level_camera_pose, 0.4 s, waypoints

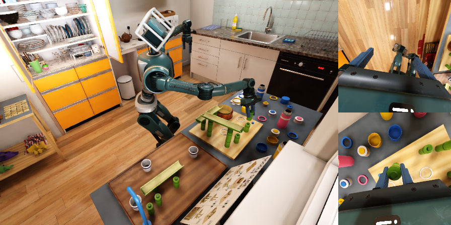R 487 723 857, 17 93 -33, -89 1 -45, 31. L 130 508 1553, 1 100 0, 37 -1 -93, 110. Base. Camera 896, -4 62 79, 100 6 0
R622681464517593467411501455031 L533627638501600500537499407110 B500500500

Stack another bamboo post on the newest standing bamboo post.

R623683465518593468411501454024 L532627638
